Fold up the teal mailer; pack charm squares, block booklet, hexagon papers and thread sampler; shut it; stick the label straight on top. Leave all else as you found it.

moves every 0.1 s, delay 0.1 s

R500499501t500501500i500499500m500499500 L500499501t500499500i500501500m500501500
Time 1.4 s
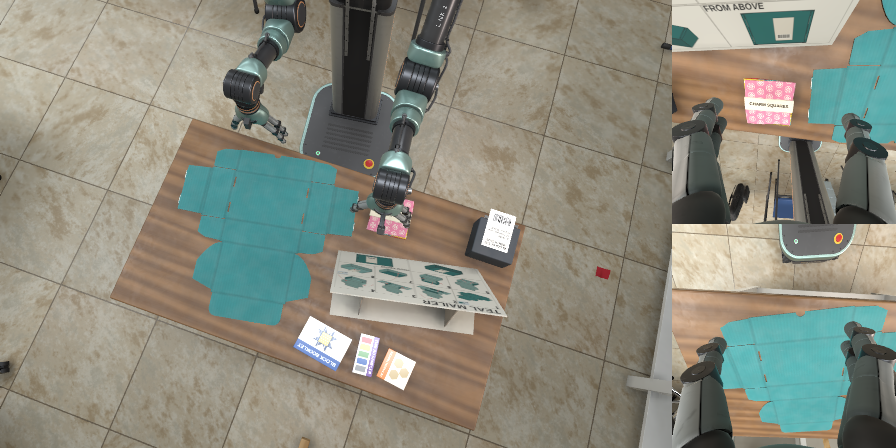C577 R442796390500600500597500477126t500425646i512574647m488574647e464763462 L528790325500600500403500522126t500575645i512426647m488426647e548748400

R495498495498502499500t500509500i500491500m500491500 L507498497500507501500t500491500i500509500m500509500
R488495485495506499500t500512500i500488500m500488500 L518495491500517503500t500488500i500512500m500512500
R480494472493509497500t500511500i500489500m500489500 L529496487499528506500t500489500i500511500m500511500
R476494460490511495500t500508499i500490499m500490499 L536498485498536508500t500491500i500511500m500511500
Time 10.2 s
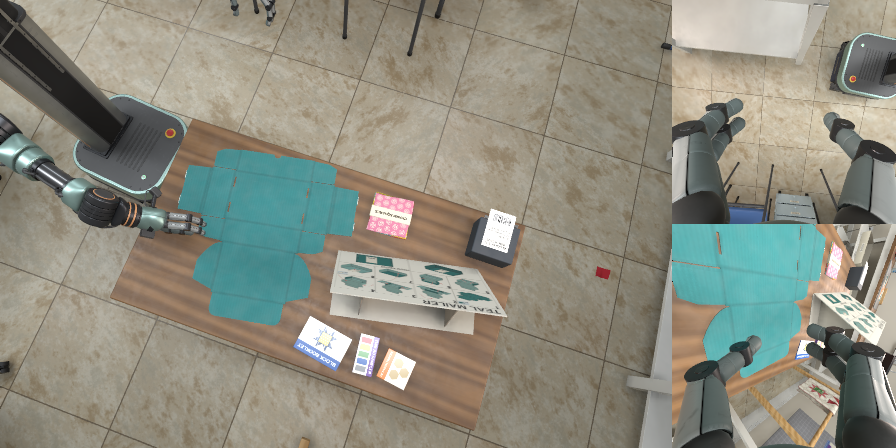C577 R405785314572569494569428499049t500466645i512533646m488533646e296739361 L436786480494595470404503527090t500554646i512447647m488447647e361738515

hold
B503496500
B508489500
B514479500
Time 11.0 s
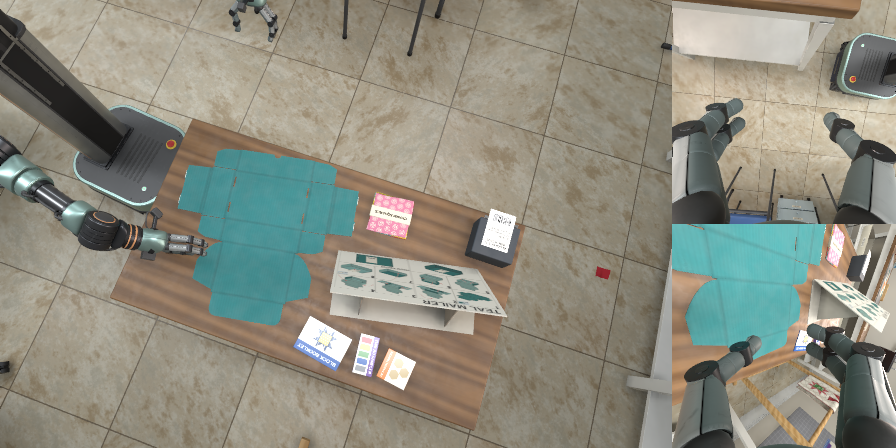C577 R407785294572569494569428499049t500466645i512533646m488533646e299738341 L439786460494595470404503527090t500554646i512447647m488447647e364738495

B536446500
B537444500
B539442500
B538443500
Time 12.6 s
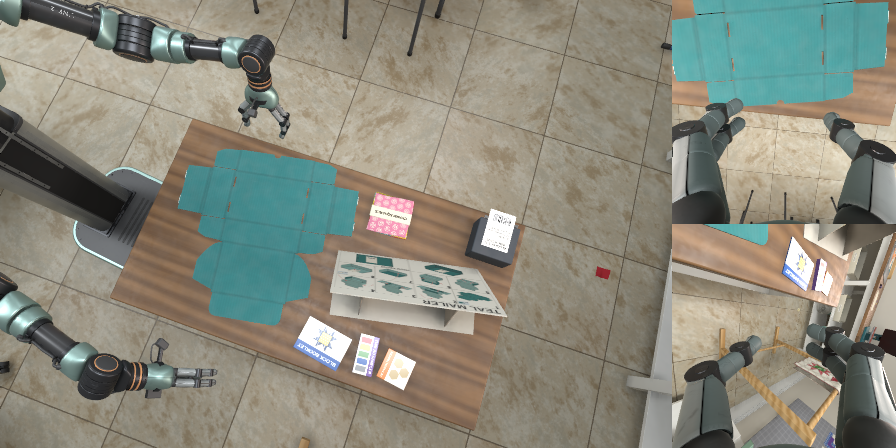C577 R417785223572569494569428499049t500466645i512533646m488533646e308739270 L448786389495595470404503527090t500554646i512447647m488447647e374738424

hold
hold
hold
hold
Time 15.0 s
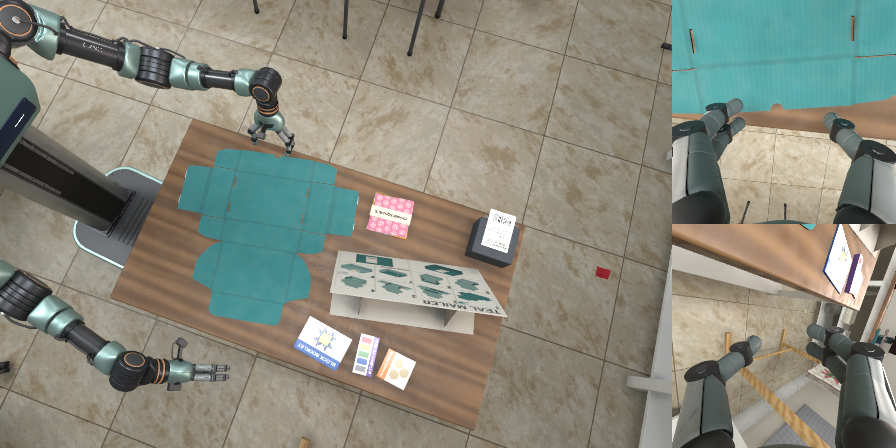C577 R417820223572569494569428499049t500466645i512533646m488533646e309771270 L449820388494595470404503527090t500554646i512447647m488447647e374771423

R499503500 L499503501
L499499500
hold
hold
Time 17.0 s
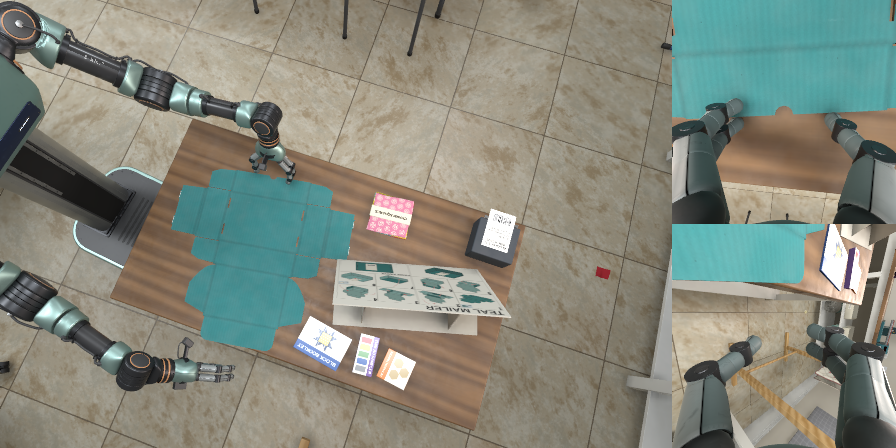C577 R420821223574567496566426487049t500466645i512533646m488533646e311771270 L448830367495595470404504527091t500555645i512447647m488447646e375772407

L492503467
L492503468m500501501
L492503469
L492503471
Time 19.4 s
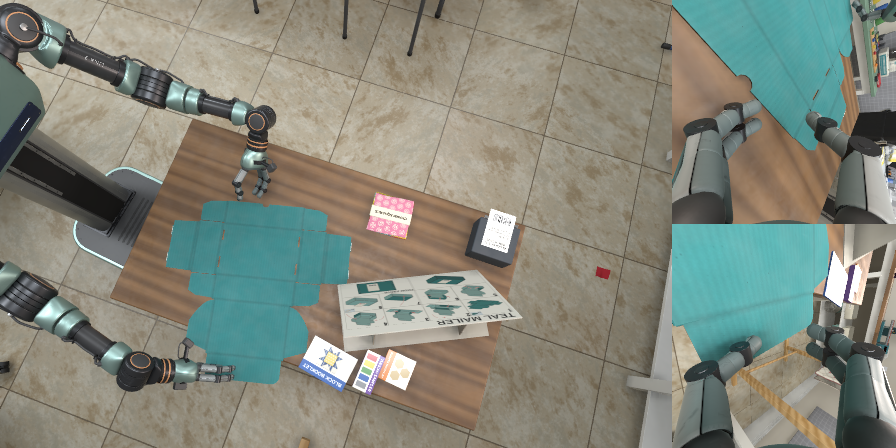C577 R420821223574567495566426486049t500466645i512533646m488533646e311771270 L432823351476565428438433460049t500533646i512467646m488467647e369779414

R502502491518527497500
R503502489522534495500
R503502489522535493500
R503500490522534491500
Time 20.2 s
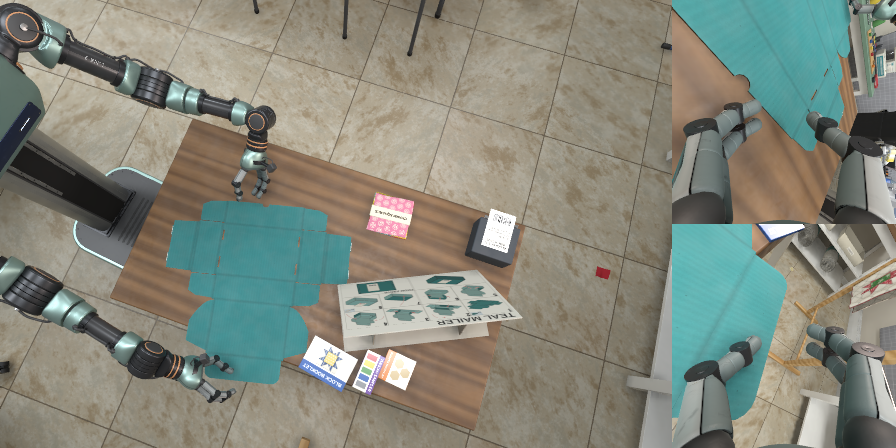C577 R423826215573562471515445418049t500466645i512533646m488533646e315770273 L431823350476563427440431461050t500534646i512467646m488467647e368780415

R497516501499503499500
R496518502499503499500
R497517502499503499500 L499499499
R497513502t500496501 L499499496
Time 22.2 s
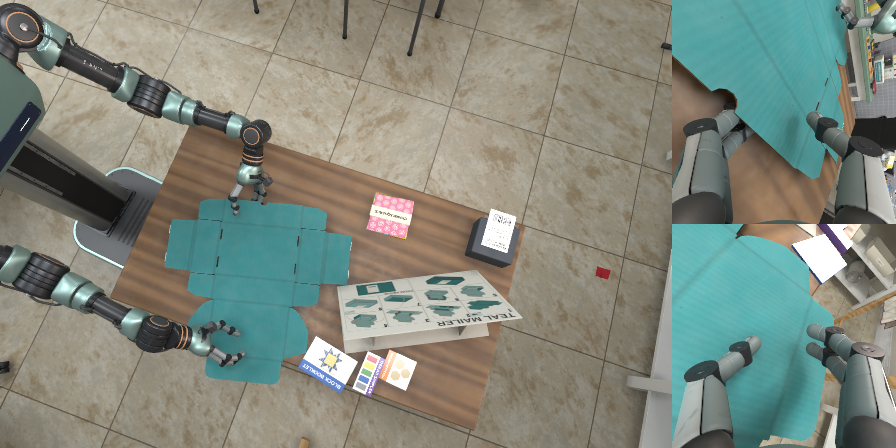C577 R429824247573567492529459414050t500466645i512533646m488533646e314778286 L429824340478564426440431459050t500534646i512467646m488467647e367780408

R504500561509493503500
R503499562509493503500
R501498561509492503500
R501497558510492502500
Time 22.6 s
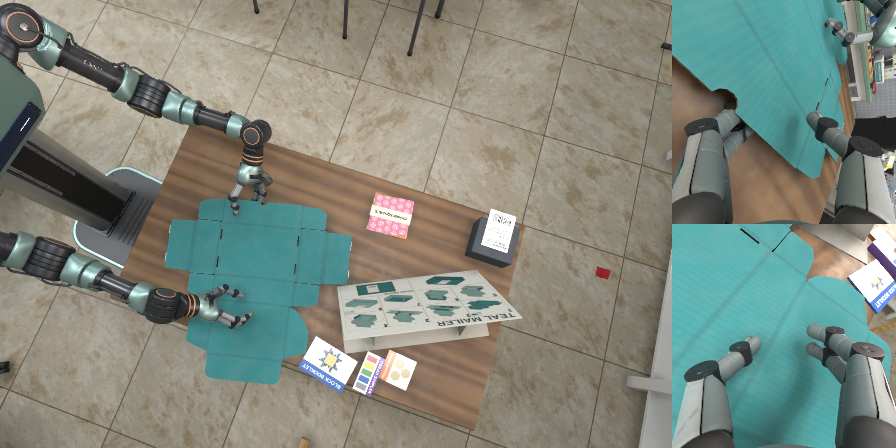C577 R431824274570571509540471413050t500466645i512533646m488533646e315780297 L429824340478564426440431459051t500534646i512466647m488467647e367780408

R500498549509493502500
R498502536507494501500 Li500501499
R498506523505496500500
R498511511503498500500
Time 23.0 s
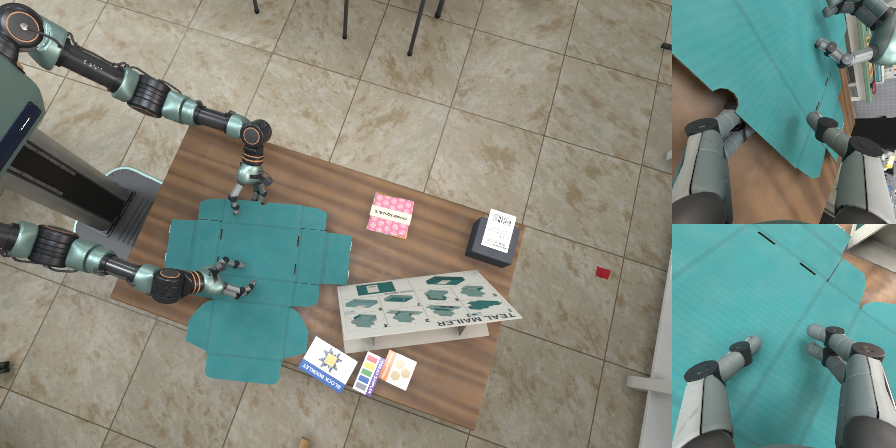C577 R431825291568570522548481414049t500466645i512533646m488533646e316781303 L429824340478563426440431459050t500534646i512467647m488467647e367780408

R499513503
R498513500
R498515499
Rt500497501 Li500504500
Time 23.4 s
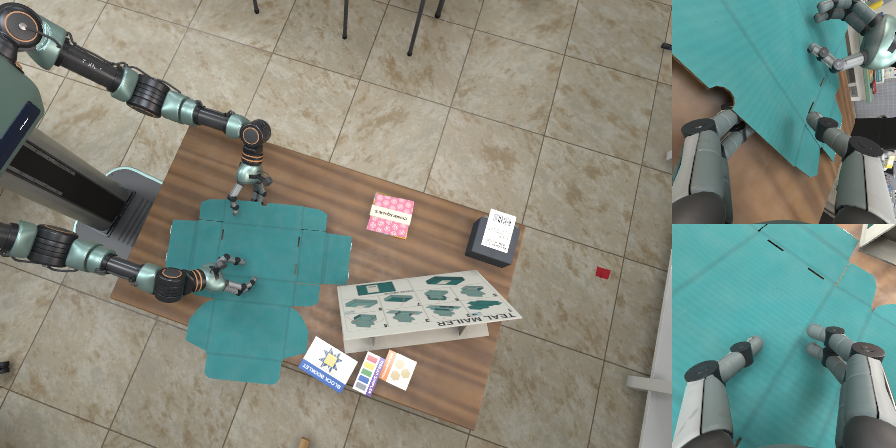C577 R431828292568569524548483414047t500468644i512533646m488533646e316780302 L429824340478563426440431459052t500534646i512463647m488467647e367780408

R498513498t500497502 Li500506499
Rt500496502 Li500507499
R498513498 Li500508499
Rt500496502 L500497499i500509499
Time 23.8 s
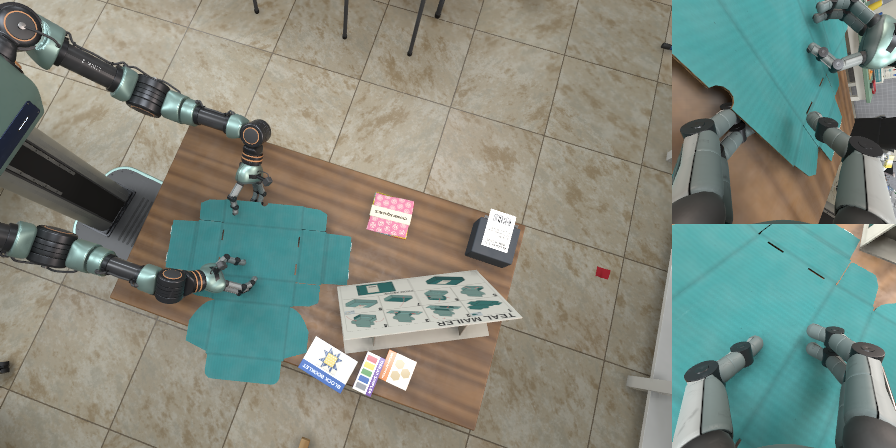C577 R431828292568569525548484414048t500468644i512533646m488533646e316780301 L429824340477563426440431459052t500534646i512463647m488467647e367780408

Rt500495502 L500493498501499499500
L499487496501498498500i500510499
L498481489501498497500i500511498
Rt500495503 L497478481501499497500i500512498
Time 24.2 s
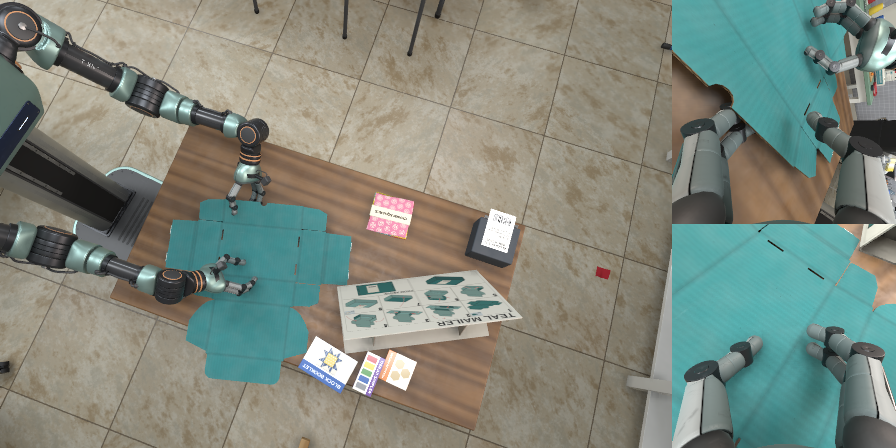C577 R431827292568569525549484414048t500468645i512533646m488533646e317780301 L428820338481565426440433457053t500534646i512462647m488467647e365781408

Rt500494503 L497480474501500498500i500514498
Rt500493503 L497485469501500499500i500516498
L497492467
Rt500493502 L497497466500500499500i500518497
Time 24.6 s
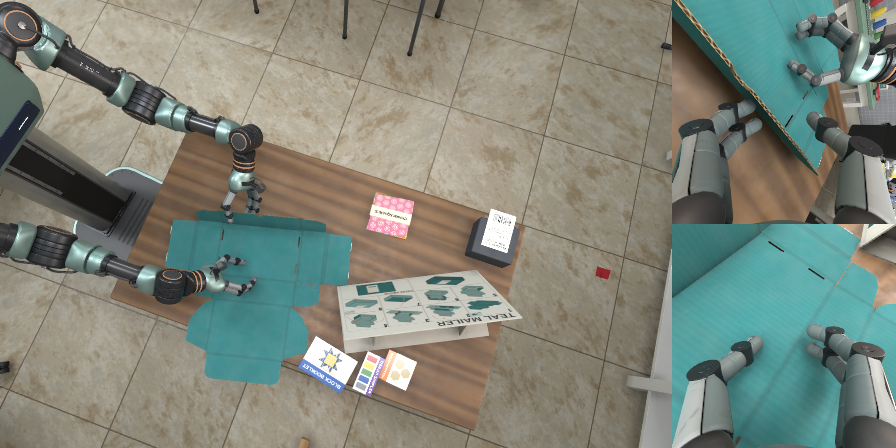C577 R431828291568569525549484414048t500468646i512533646m488533646e317780301 L427814328483567428439435455053t500534646i512462647m488467647e365780401

Rt500492502 L496505467i500517497
L496512471i500512498
Rt500492501 L497514477
L498513485i500499501
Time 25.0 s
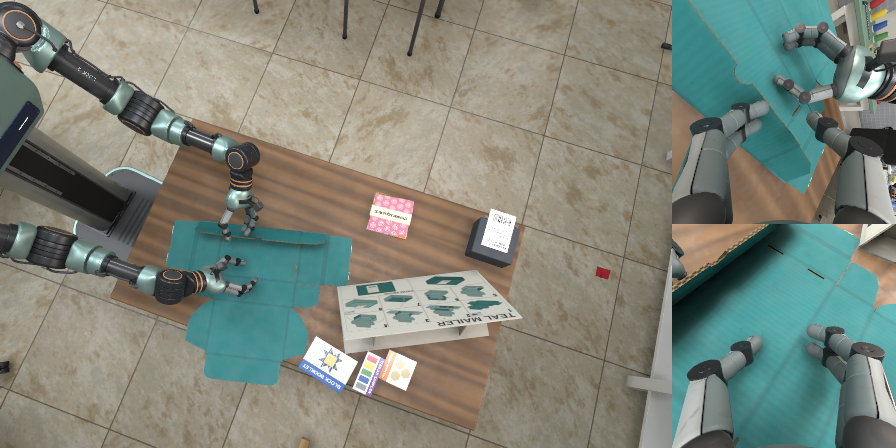C577 R431828291568569525548483414049t500467646i512533646m488533646e317780301 L426817317483567428439436454045t500534646i512478644m488467646e365778393

L498505492i500491502
Rt500491501 L498498498i500489502
Rt500490501 L499489505m500499502
L500482512i500495501
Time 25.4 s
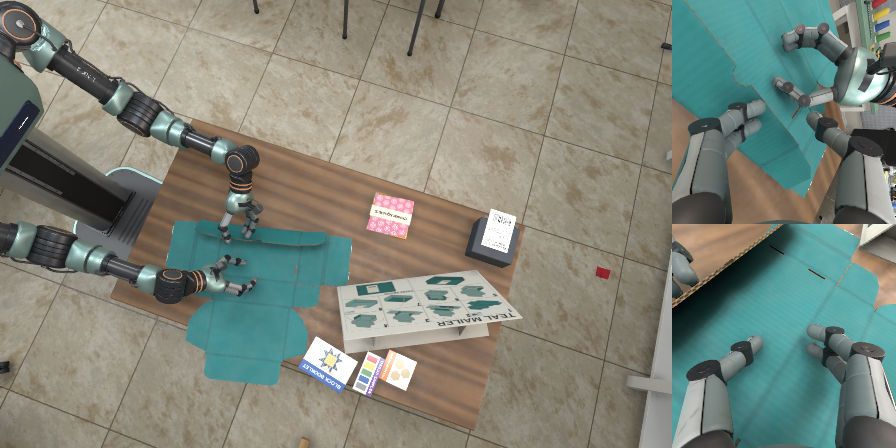C577 R432828291568569525548483414049t500466646i512533646m488533646e317780301 L426815317483567428438436454049t500534646i512470646m488466647e364778393

Rt500491501 L501478517i500497501
R496510502 L501477518500502498500i500498501
R497502502 L500484512498510489500i500498500
R496493501 L499492504496519480500i500499500m500501499
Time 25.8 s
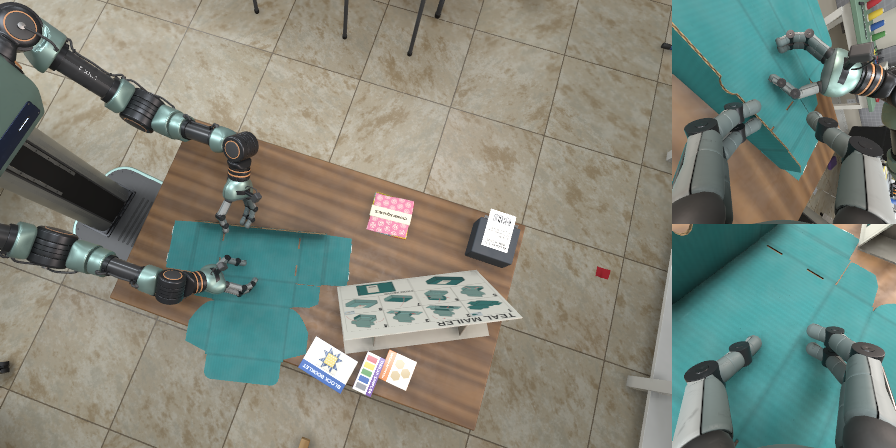C577 R431828291568569524548483414050t500465645i512533646m488533646e316780302 L427806324484567428432439459051t500534646i512467647m488466647e365780398

R489488493500498501500 L498497501496526473500i500500499
R480486480502497500500t500499500 L496497500496529470500i500501500
R470490465505498498500t500506499 L495498500496529469500
R464494454509500495500t500507499 L496499500496529469500
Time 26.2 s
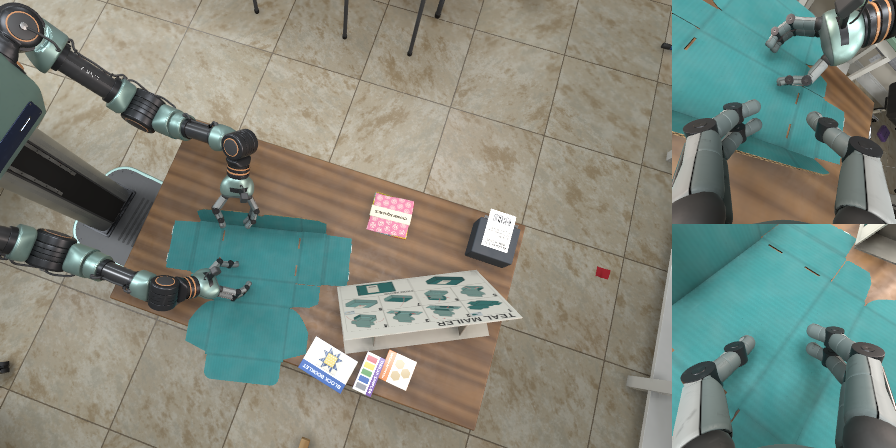C577 R424824284567569528551486415056t500460646i512533646m488533646e311784297 L426805324484570430404473495050t500534646i512467647m488467646e364780397

R460495449512502492500t500506499 L497500500496529468500
R459495451514503489500 L497500500497529469500
R456496453515505487500 L497500501498529469500
R453496453515506486500 L498501502498530468500
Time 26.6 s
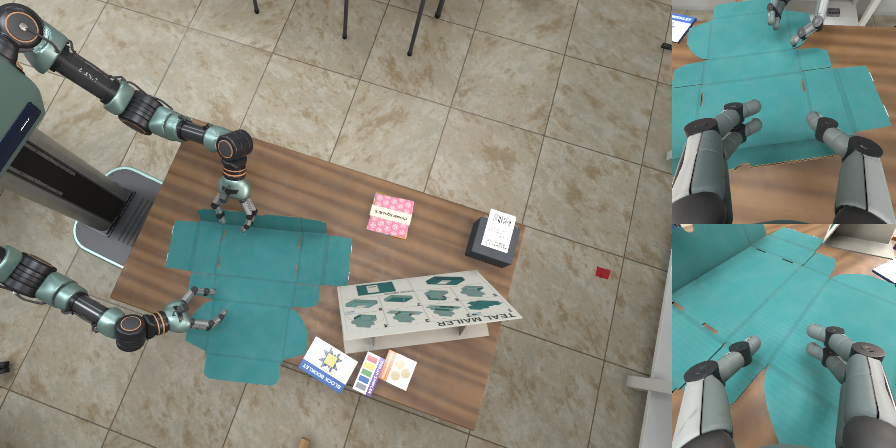C577 R407822263577552537545496411050t500465645i512533646m488533646e292789281 L426806324487573433409518537050t500534646i512467647m488467646e362781396

R454499456515508486500 L498501502499529469500
R455505458515511486500 L498501503500528469500
R457517460513515487500 L499502502502529467500
R464527464511518489500 L499502501503528467500
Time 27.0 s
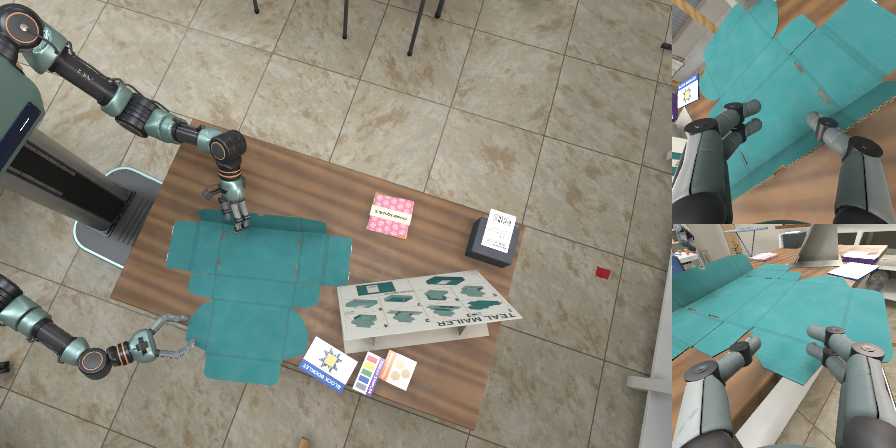C577 R388824245590528532531507405050t500465645i512533646m488533646e272790272 L425807325495577437449552568050t500534646i512467647m488467646e359783395

R477535475508518493500 L499502500503526467500
R490537486505516496500 L500502498504525466500
R498529496503512498500 L501503496504525465500
R501515501501507500500 L502504494504526466500
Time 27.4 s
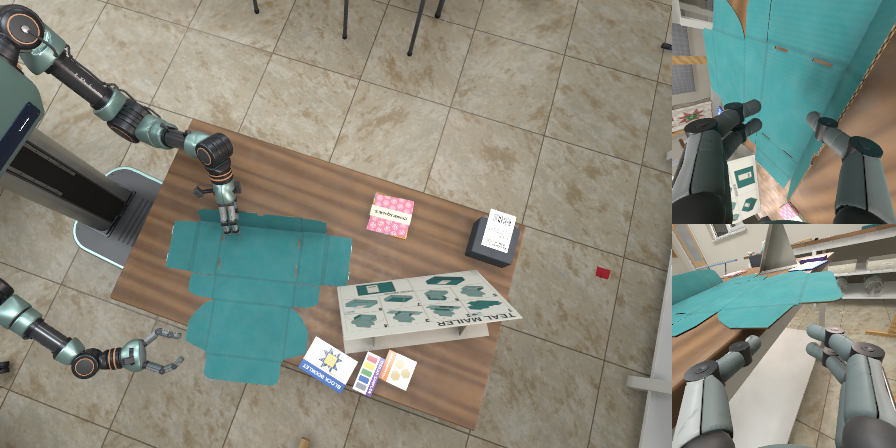C577 R382838237597519513510514401050t500465645i512533646m488533646e270792275 L426808323511579440507560580050t500534646i512467647m488467646e352787392

R501504502 L502508493504527467500
L502510493504528469500
R500499501 L502513495505529469500
L503515497505530470500
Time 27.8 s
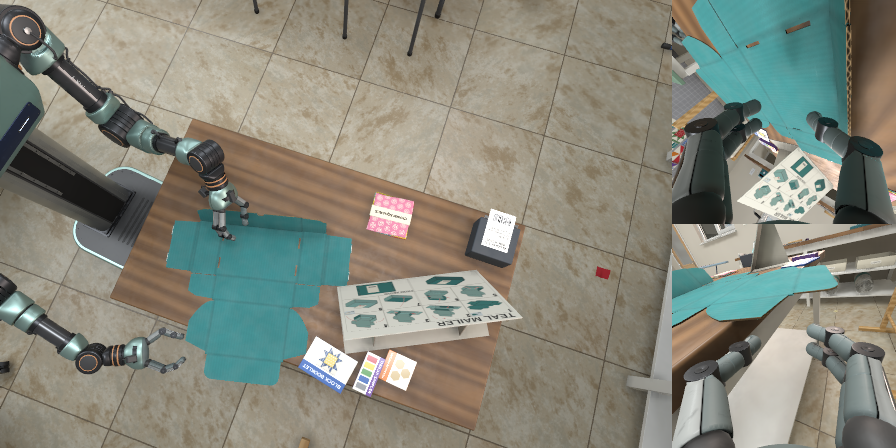C577 R383840237597520510508514401050t500465645i512533646m488533646e270792276 L427812320522575438562538568050t500534646i512467647m488467646e346789391

L502519499506530470500
L503519501506530470500
L502520504507528471500
L502519505506524475500
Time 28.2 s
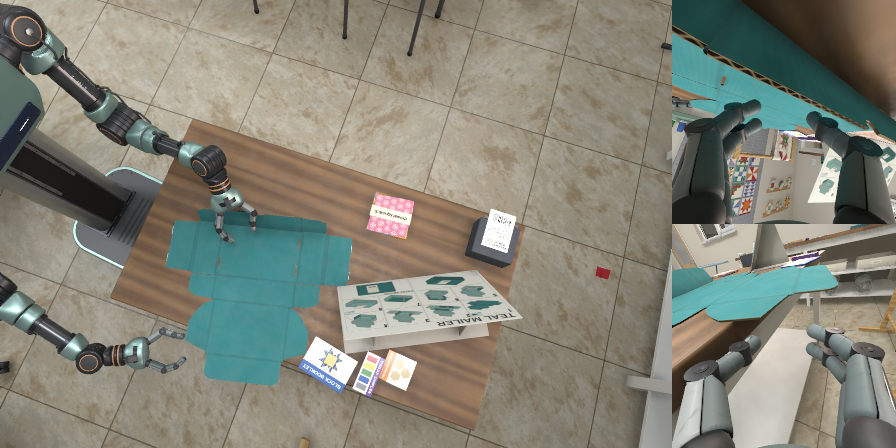C577 R383840237597520510508514401050t500465645i512533646m488533646e270792276 L429820320526570434593499536050t500534646i512467647m488467646e343791394

L501519504504516484500
L500517502
L500515501
L499514501
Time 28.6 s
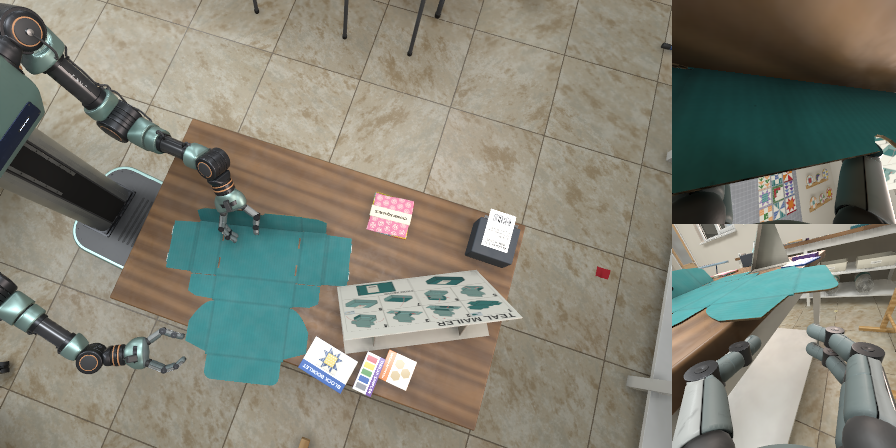C577 R383839237597520510508514401050t500465645i512533646m488533646e270792276 L429827321526568432596485522050t500534646i512468646m488467646e343792396

L499514502
Li500498501
Li500497502
Li500496503
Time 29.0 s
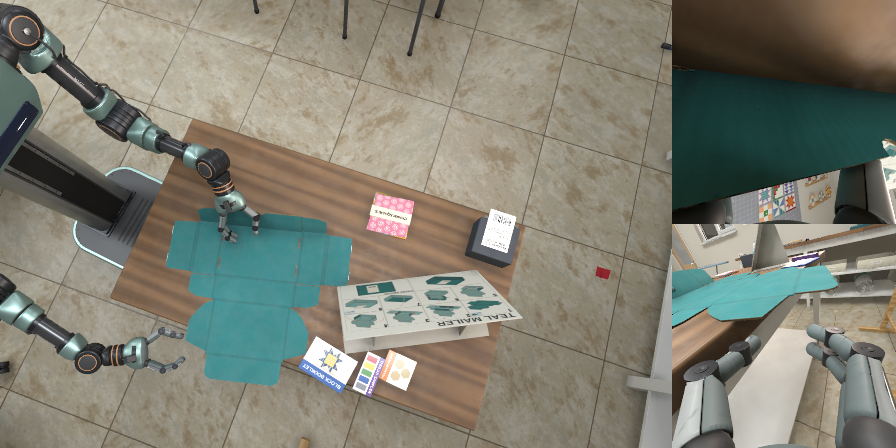C577 R382839237598520510508514401050t500465645i512533646m488533646e271792276 L429827320526568431596486522049t500534646i512469645m488467646e343792396

Li500496503
hold
R502500500 Li500495503
R503500500 Li500495504
Li500494504
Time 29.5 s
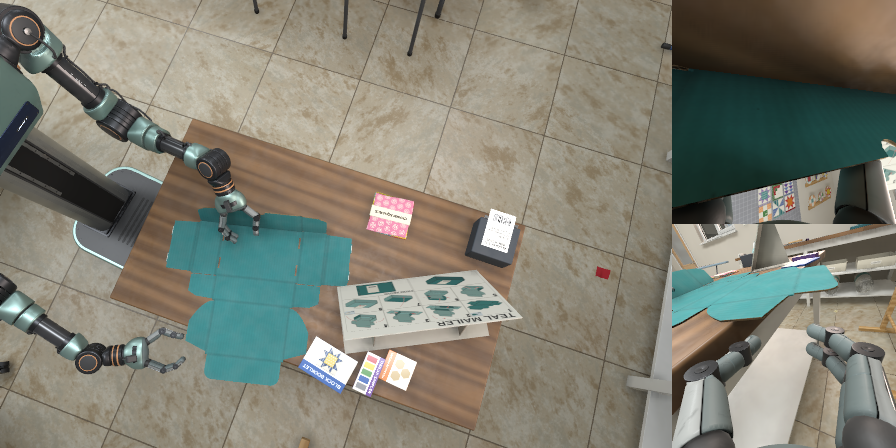C577 R383839237598520510508514401050t500465645i512533646m488533646e271792276 L429827320526568431596486522049t500534646i512469645m488467646e344792396

hold
hold
R515501499499501499500 Li500493503
R528502498498503498500
R534503498498503498500 Li500492503
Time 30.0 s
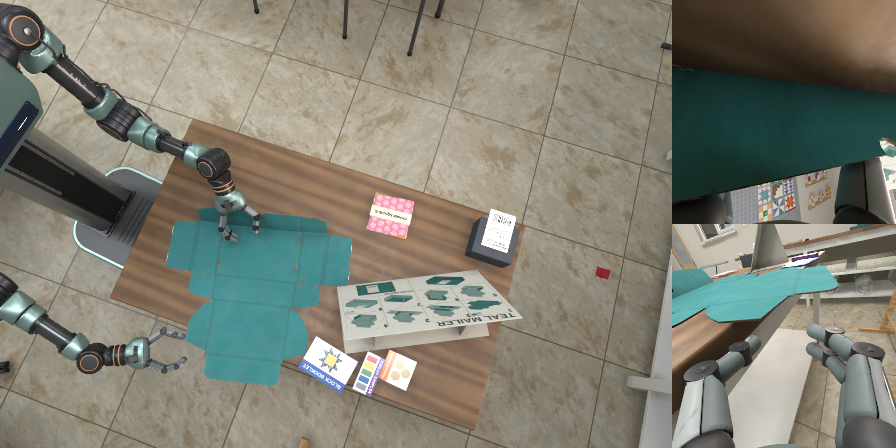C577 R387839237598518509507513401050t500465645i512533646m488533646e277791276 L429827321526568431596486522049t500534646i512469646m488467646e344792396

R533501498497503498500
R524489498497501494500 Li500492503
R514476500497498490500
R507467502496494489500
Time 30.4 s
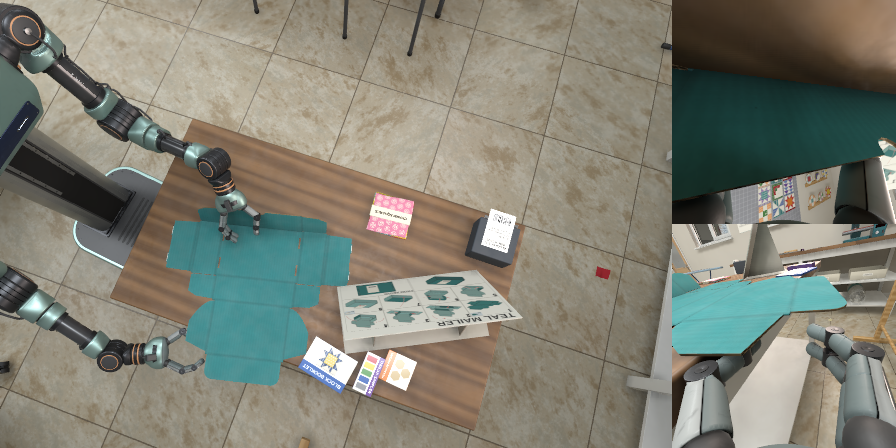C577 R398837236599511506505508400050t500465645i512533646m488533646e289788275 L429827321526568431597486522050t500534646i512468646m488467646e344792396

R505462505496492490500 Li500492503
R506460510497490493500
R506463516497488497500
R506465523497488500500 Li500491503
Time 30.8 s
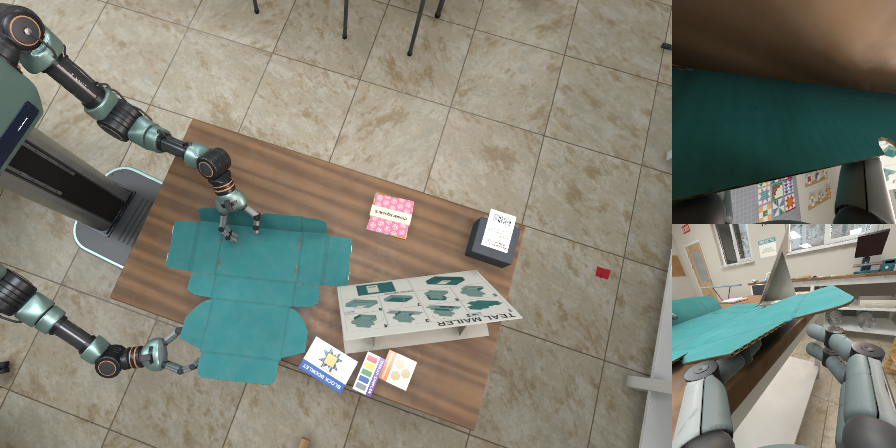C577 R400821239598500518518502402049t500467645i512533646m488533646e286788273 L429827321526568431597486522050t500534646i512468646m488467646e344792396

R506469528497491502500t500499501
R508473532498493502500t500498501
R511477535498493502500
R513484538498493502500t500496501 Li500490503
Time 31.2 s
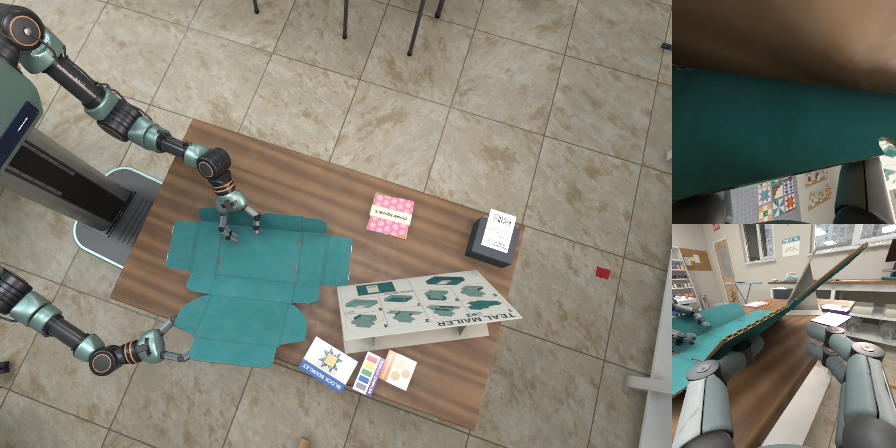C577 R403808251595503531531498405047t500468645i512533646m488533646e283790277 L429827321526568431596486522050t500534646i512468646m488467646e344792396

R513490539498494502500
R514495540498495502500
R514499540499495501500t500496500
R514505538499495501500t500496500 Li500490503
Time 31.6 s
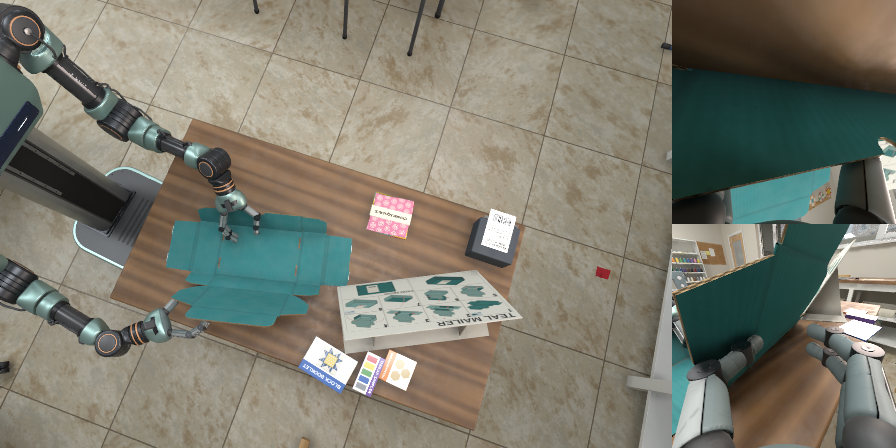C577 R408805267592507539539496408048t500468646i512533646m488533646e286793285 L429827321526568431596486522050t500534646i512468646m488467646e344792396

R514511535499496501500t500495500
R513515528499497501500 Li500489503
R511517523499497501500
R511519518499498501500
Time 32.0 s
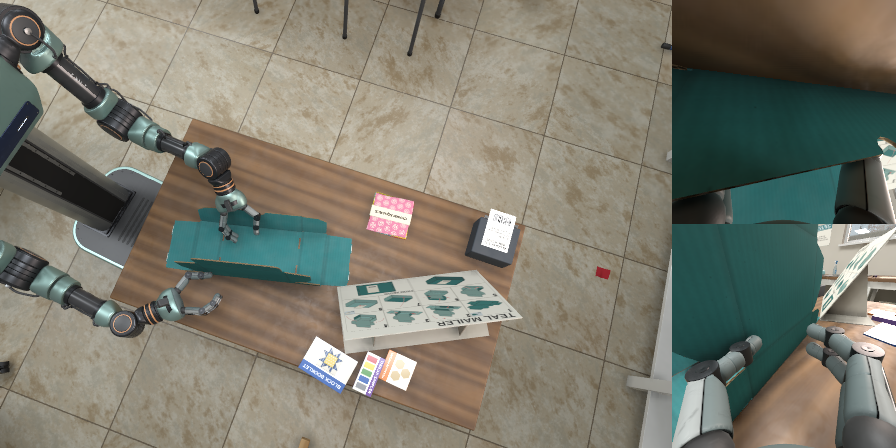C577 R413809281590508544544496410050t500466645i512533646m488533646e292793291 L429827321526568431596486522050t500534646i512467647m488467646e344792396

R511521515499498501500
R510522515
R509522516499499501500
R506521513498499502500 L499514501
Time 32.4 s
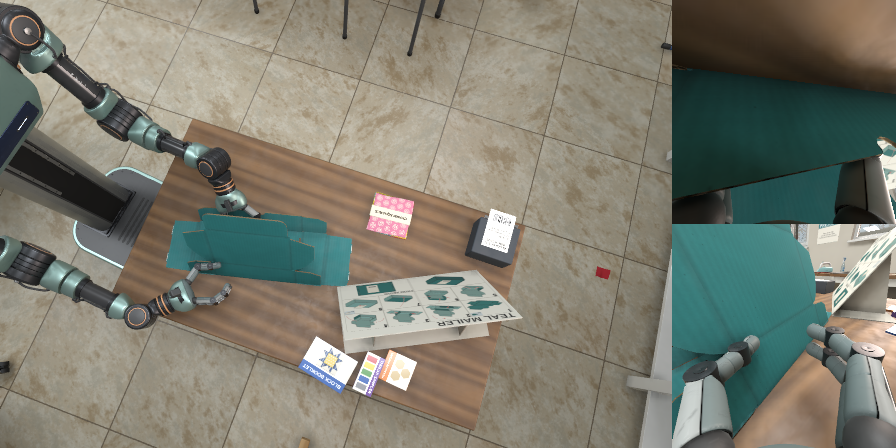C577 R417816288588508547547496412055t500460646i512533646m488533646e298791294 L429827321526568431596486522050t500534646i512468647m488467646e344792396

R504517508t500505500
R502511503t500507500
R502509501t500508500 Li500488502
Rt500508500
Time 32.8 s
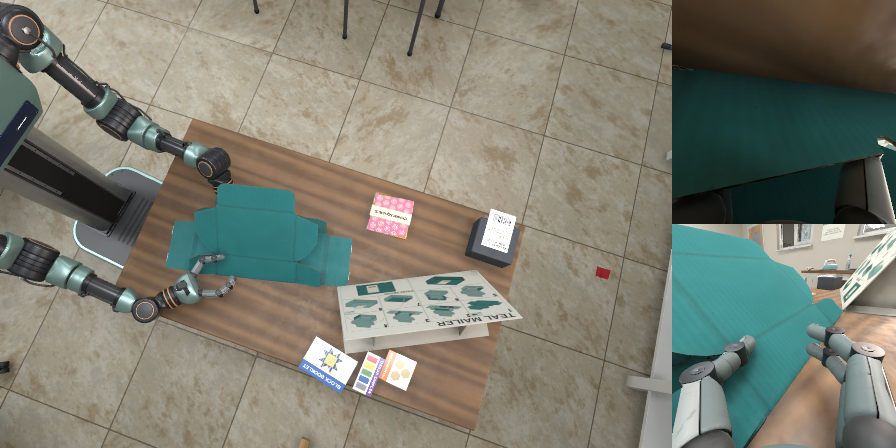C577 R418820292587509548548496413055t500460646i512533646m488533646e299790295 L429827321526568431596485522050t500534646i512468647m488467646e344792396

Rt500509500
hold
Rt500509499
R503508496t500510499 Li500487502
R502505491497501500500t500510499
R500502484t500511499
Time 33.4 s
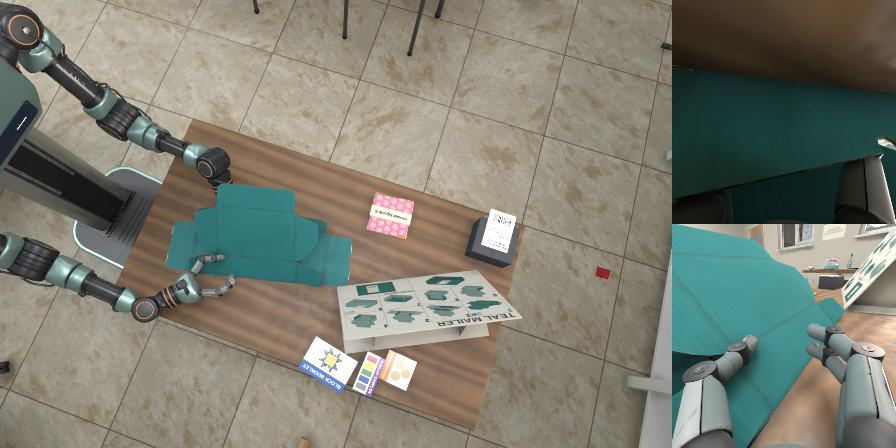C577 R418820293587509549549497413053t500462646i512533646m488533646e299790295 L429827321526568431596485523050t500534646i512468647m488467646e344792396

R496499473 L499513501
R492500464t500514498 L499509501t500496500i500499501m500504500
R487508459t500515497 L498500500t500488500i500511500m500512500
R484518460t500516497 L499488499502498501500t500487497i500511498m500509499
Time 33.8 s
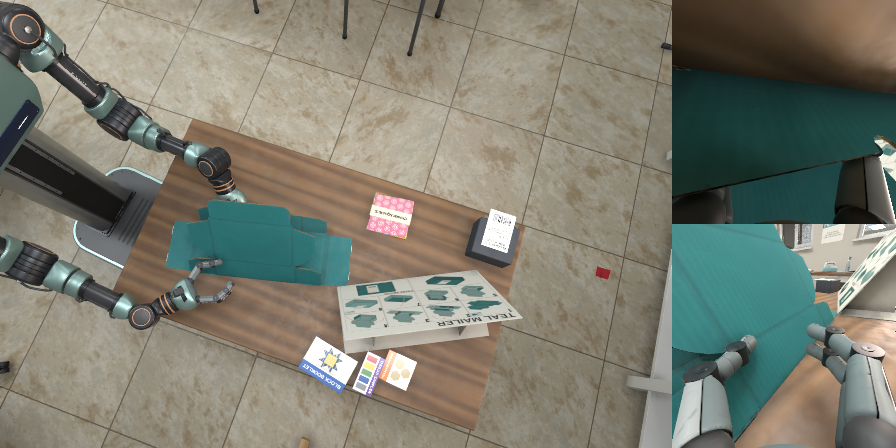C577 R417815284587507549549497413054t500461647i512533646m488533646e298789289 L429826321526568431596486523048t500533646i512467647m488469646e344792396

R485525469t500514497 L504475502498492507500t500475491i500522494m500519495
R492510483t500502499 L510468508496484513500t500467484i500529489m500526490
R496498495t500493501 L511469517495477519500t500502502i500501501m500500501
R496497501t500491502 L505481514497483514500m500492504
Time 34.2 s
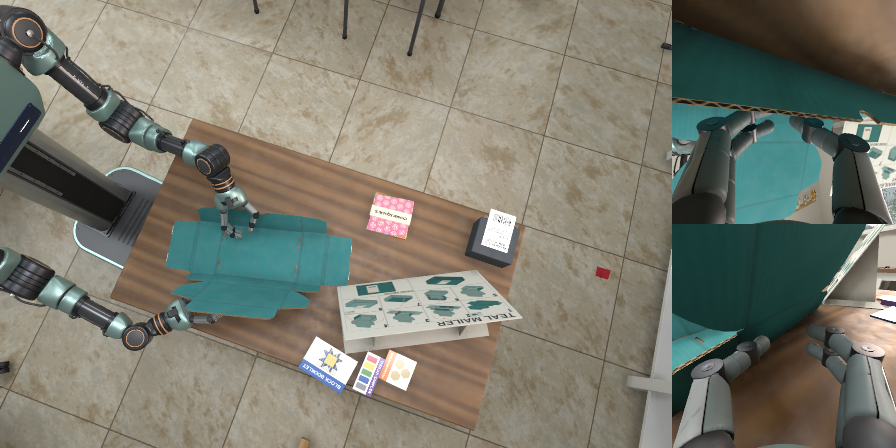C577 R412822273587510548548496413041t500475644i512533646m488533646e296789284 L432817323528570434592500538000t500503636i512491641m488491641e346791397

R498498501499500500500 L501493506m500487506
Rt500495501
hold
Rt500499500 L501497503500496503500t500497501i500504500m500505500
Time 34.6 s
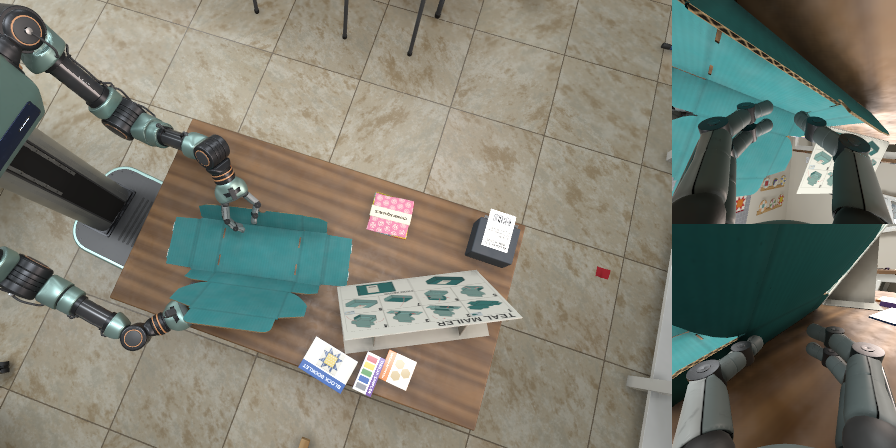C577 R412821274587510548548495413049t500466646i512533646m488533646e296789284 L433814325528571436587509548025t500521645i512479646m488479647e347790397

L506491511498485511500
L511488518496474519500t500496499i500504499m500504499
L514490521495468523500t500499500i500501500m500501500
R498499499 L514496520493467524500
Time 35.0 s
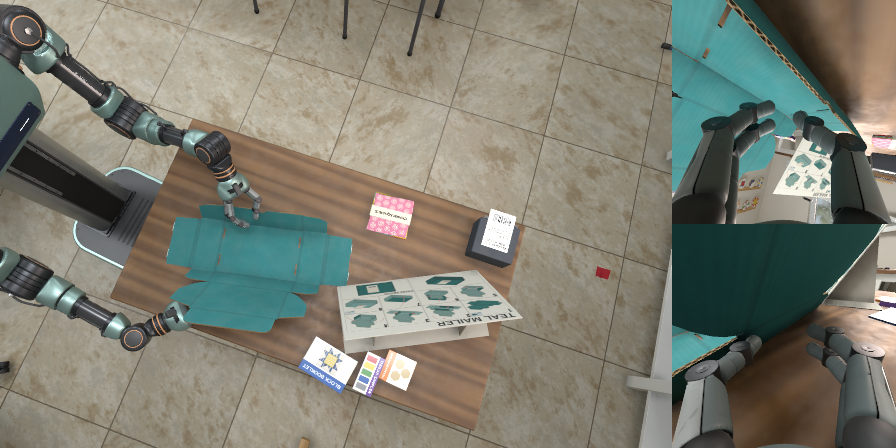C577 R412821274587510548548495413049t500466646i512533646m488533646e296789284 L437811331530575441568526568017t500518645i512483646m488484646e351789398

R495500494 L513503519492465524500t500502500i500498500m500498500
R489500489 L511510515494468523500t500503500i500497500m500497500
R482497483499498500500 L507517505500482521500t500504500i500496500m500496500
R473493477498496501500 L503520495503495519500t500496500i500504500m500504500
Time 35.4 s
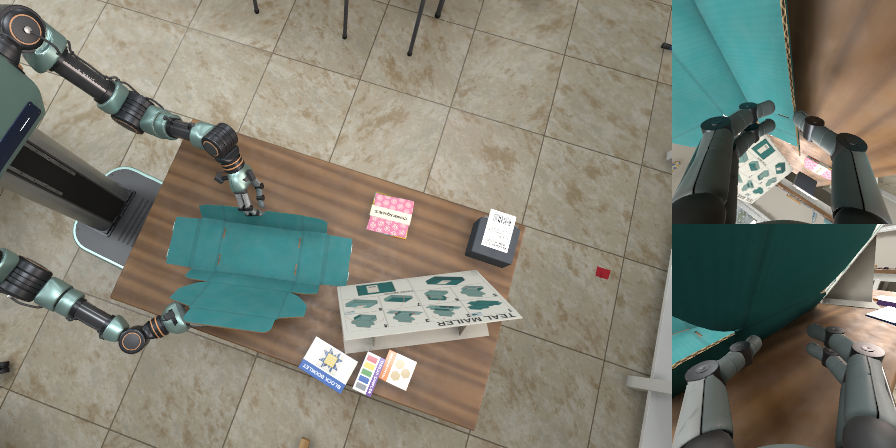C577 R409821270587510548549495413049t500466646i512533646m488533646e293789281 L442814338529581448519548586021t500520645i512481646m488482646e357786400

R463487473495493502500 L500519491503501512500t500496500i500504500m500504500
R454481473492490503500 L498514492
R448476475490488503500 L497507496t500496500i500504500m500505500
R447475476488487503500 L498501500t500496500i500504500
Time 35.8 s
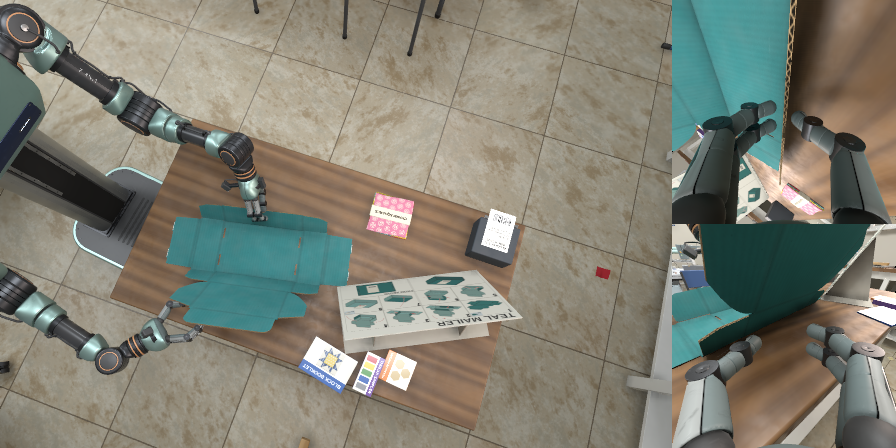C577 R393816259581518556559489420049t500466646i512533646m488533646e279788270 L443821334517586451511547587015t500517645i512484646m488485646e361782396

R448474475485487503500 L499499502500500500500t500496500i500504500m500504500
R449474475484487504500 L500499501t500496500i500504500m500505500
R449474475484487504500 Lt500496500i500504500m500505500
R448473476483487504500 Lt500496500i500504500m500505500
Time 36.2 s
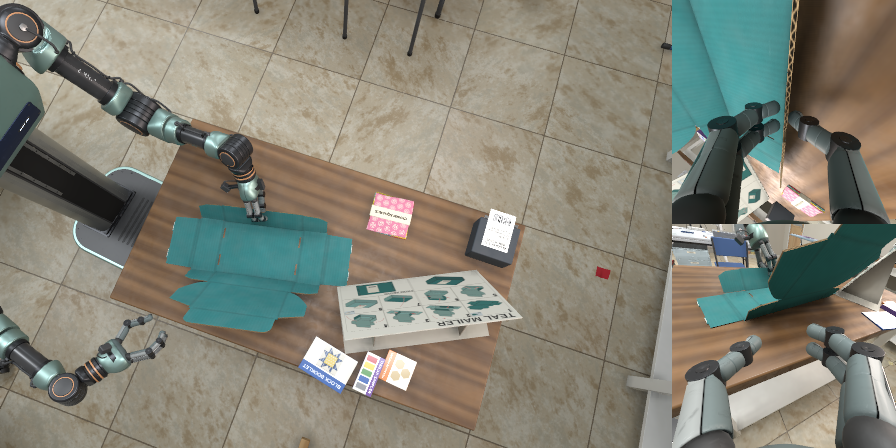C577 R370805248568536564573477436049t500466646i512533646m488533646e264780256 L442821334517586451511547587006t500512645i512489646m488490647e361782396

R448473477481487505500 L499497501t500501500i500504500m500505500
R447473479480487506500 L499495501t500501500i500504500
R448476482479486506500 Li500504500m500500499
R452479485480486505500 Lt500490496i500505498m500506497
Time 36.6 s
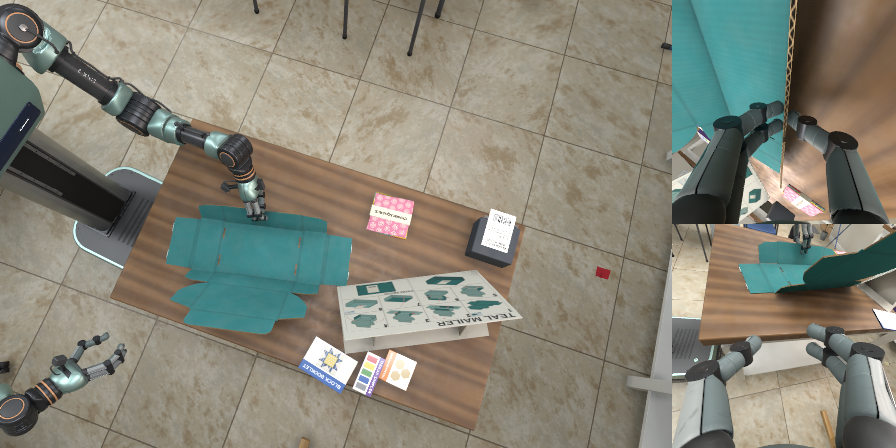C577 R347795239552559562585469459049t500466646i512533646m488533646e247762243 L442820334517586451511547587002t500512646i512493646m488494647e361782396

R467486492486490504500 Lt500478489i500513493m500515492
R480492497491494503500 Lt500469481i500521488m500524487
R492497499496497501500 Lt500470481i500522487m500525486
hold
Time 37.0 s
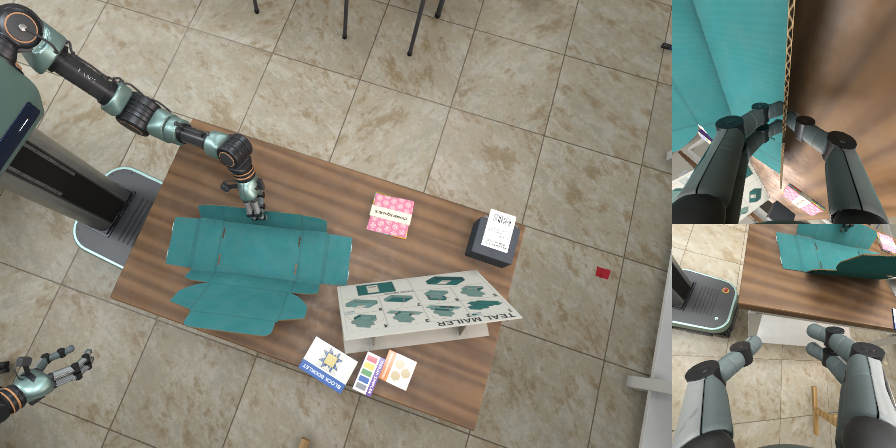C577 R335791235540573555591467476049t500466646i512533646m488533646e240749238 L442820334517586451511547587000t500508644i512494646m488494646e361782396

Li500522487
R499499502
L495499501500499502500
L480499499502495508500
